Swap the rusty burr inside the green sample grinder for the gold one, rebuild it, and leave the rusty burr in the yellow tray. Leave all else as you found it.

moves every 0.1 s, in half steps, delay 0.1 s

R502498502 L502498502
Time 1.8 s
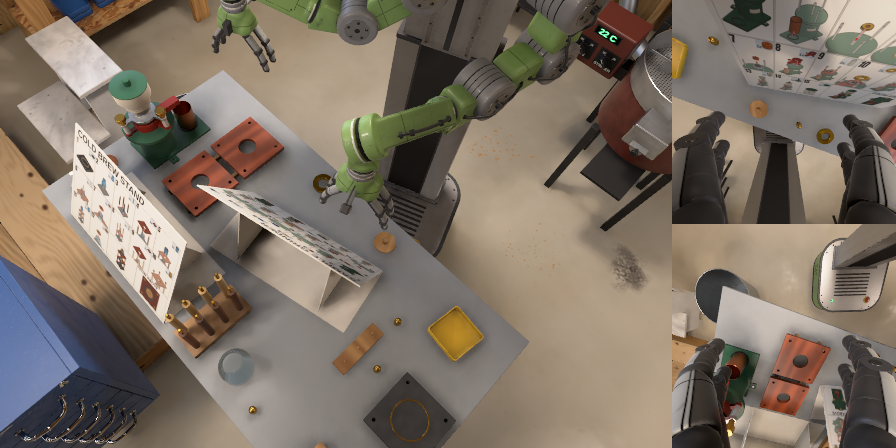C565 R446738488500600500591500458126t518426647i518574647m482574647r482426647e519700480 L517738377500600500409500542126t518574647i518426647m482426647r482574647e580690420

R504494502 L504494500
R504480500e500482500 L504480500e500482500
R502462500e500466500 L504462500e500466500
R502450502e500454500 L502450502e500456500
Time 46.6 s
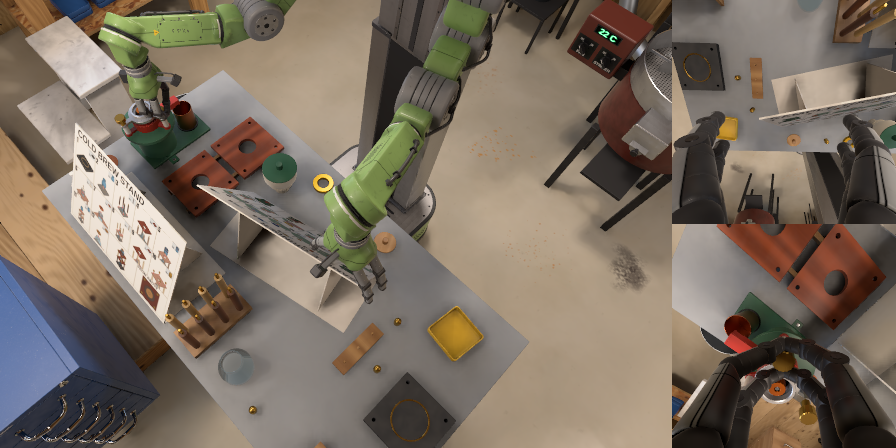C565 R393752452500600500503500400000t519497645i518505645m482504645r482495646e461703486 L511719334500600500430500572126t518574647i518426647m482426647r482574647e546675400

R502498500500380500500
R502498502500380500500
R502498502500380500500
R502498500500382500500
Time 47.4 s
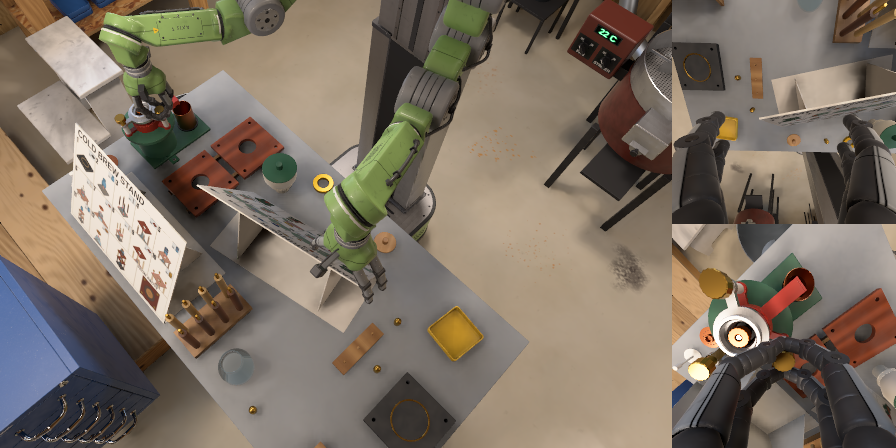C565 R393752452500600500597500523000t519497645i518505645m482504645r482495646e461699486 L511719334500600500430500572126t518574647i518426647m482426647r482574647e546675400

R502498500500380502500
R502496500500380500500
R502498502500382500500
R502498502500382500500
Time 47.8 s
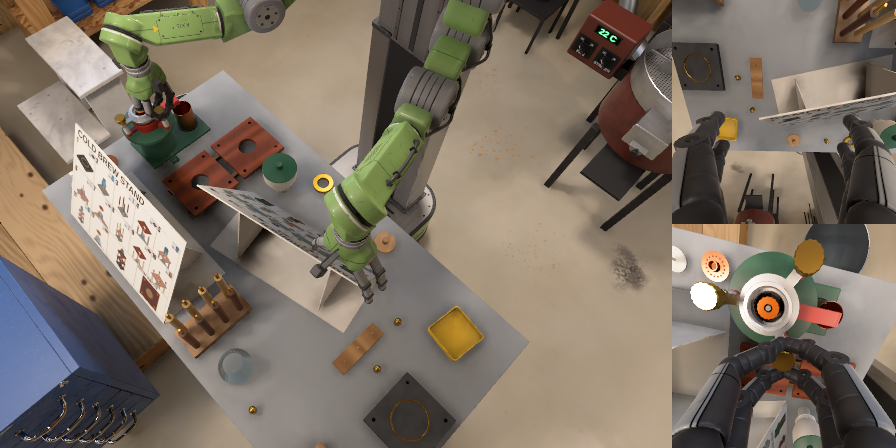C565 R393752452500600500534500594000t519497645i518505645m482504645r482495646e462697486 L511719334500600500430500572126t518574647i518426647m482426647r482574647e546675400

R502498502500380500500
R502498500500380500500
R502498500500380500500
R502496500498388500500
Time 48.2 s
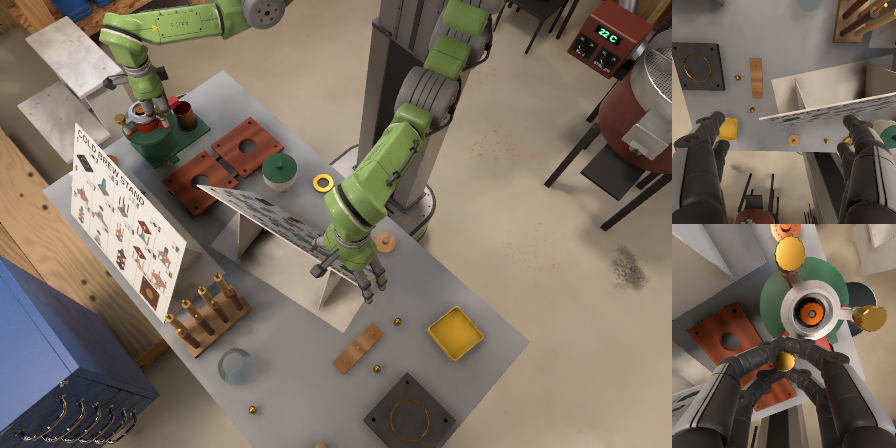C565 R393752452500600500448500586000t519497645i518505645m482504645r482495645e462694486 L511719334500600500430500572126t518574647i518426647m482426647r482574647e546675400

R502486502498430500500
R502476502
R500472500500496500500t499533475i500454460m500455459r500546459
R502474500t499528480i500459468m500460468r500540468
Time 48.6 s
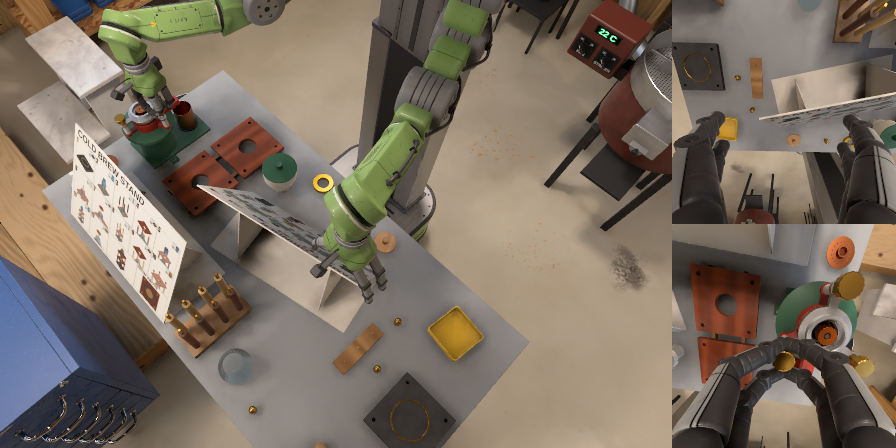C565 R393749452500600500418500557000t519497645i518505645m482504645r482495646e462692487 L511719334500600500430500572126t518574647i518426647m482426647r482574647e546675400

Rt499529480m500459467r500541467
R502494502t500532476i500455462m500456461r500545461
Rt500535472i500452456m500453455r500548455
hold
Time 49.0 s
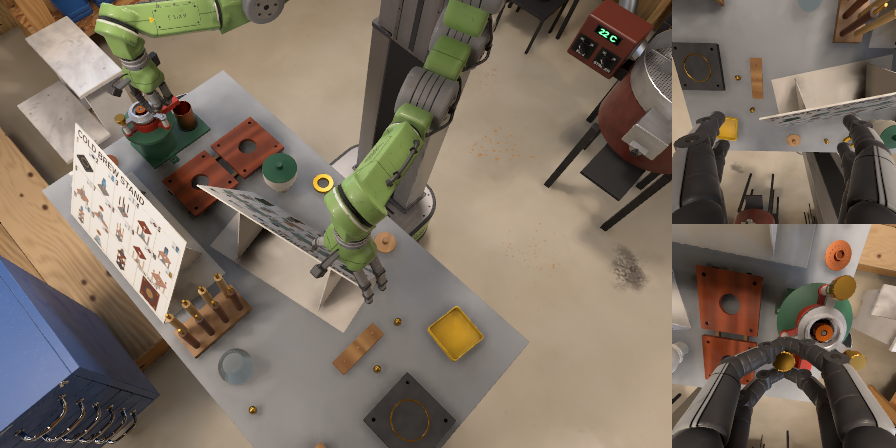C565 R393746452500600500417501557000t519497645i518505645m482504646r482495646e462691486 L511719334500600500430500572126t518574647i518426647m482426647r482574647e547675400

R504496502500502500500
R509484511500508500500
R515474526500520500500
R529480547500552500500
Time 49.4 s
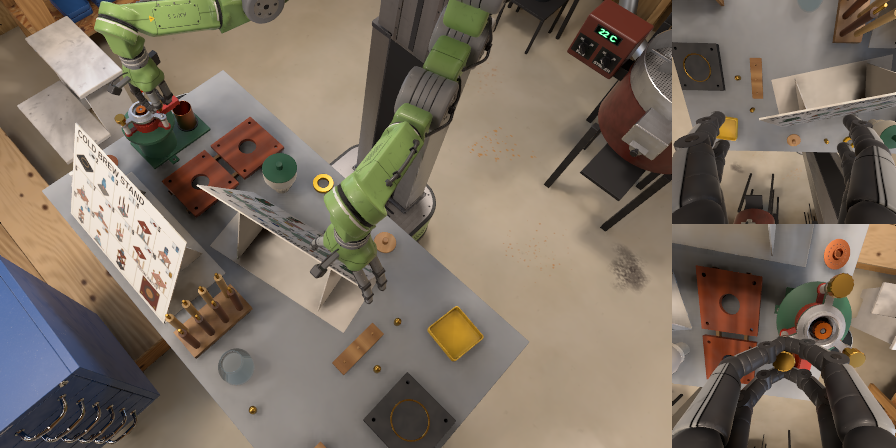C565 R394744453500600500420500560000t519497645i518505645m482504645r482495646e463691488 L511719334500600500430500572126t518574647i518426647m482426647r482574647e546675400

R542494563500584500500
R547510571500600500500
R545522571502604498500
R541538567502606498500
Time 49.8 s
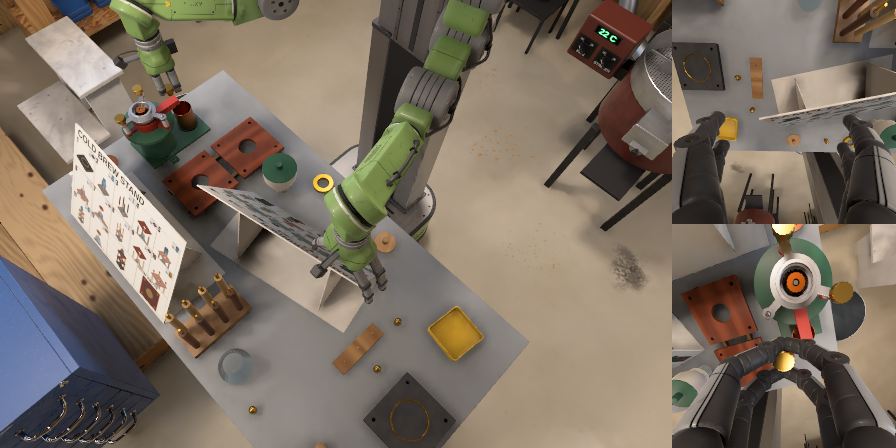C565 R401743464499600499460501592000t519497645i518505645m482504645r482495646e472695494 L511719334500600500430500572126t518574647i518426647m482426647r482574647e547675400

R540550560502606498500
R538556558500606498500
R536556558500606500500
R538556560502606500500
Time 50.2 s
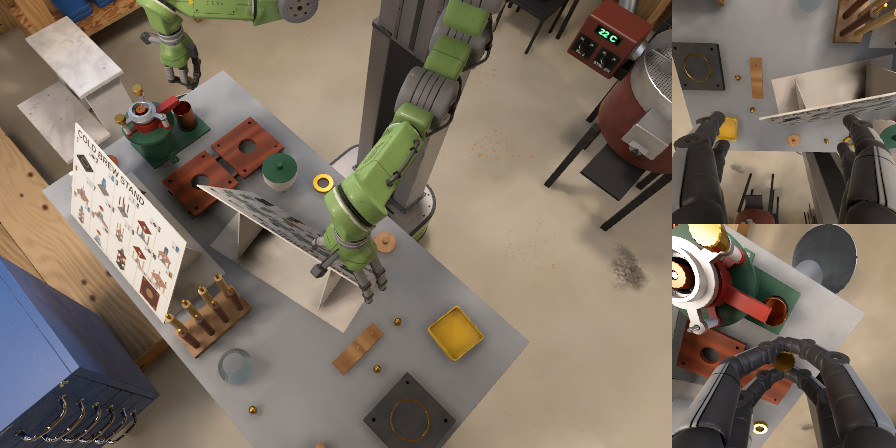C565 R410755479500600499546500589000t519497645i518505645m482504645r482495646e485704500 L511719334500600500430500572126t518574647i518426647m482426647r482574647e546675400

R540556558502604500500
R538554558502604500500
R538554558500606500500
R536556558500606500500
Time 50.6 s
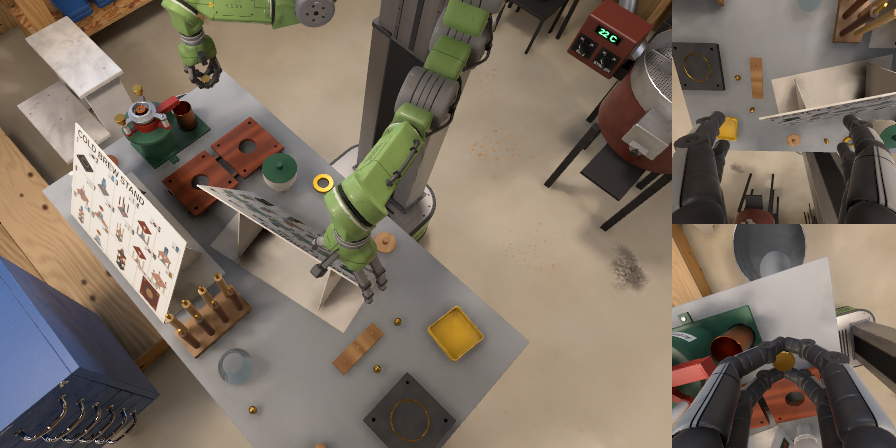C565 R418767492500600500595500531000t519497645i518505645m482504645r482495646e495709503 L511719334500600500430500572126t518574647i518426647m482426647r482574647e546675400

R537556556502604500500
R533560552502594500500
R528564543500578500500
R515564526500546500500
